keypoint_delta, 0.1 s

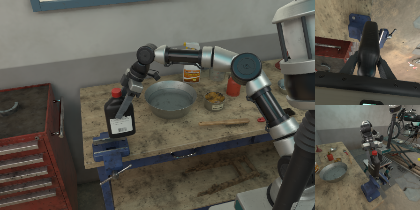R -177 730 938, -48 87 -12, 24 0 -97, 57. Camera 1906, -1 60 80, 100 2 0

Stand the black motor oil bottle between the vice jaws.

R463499470500500491495500510
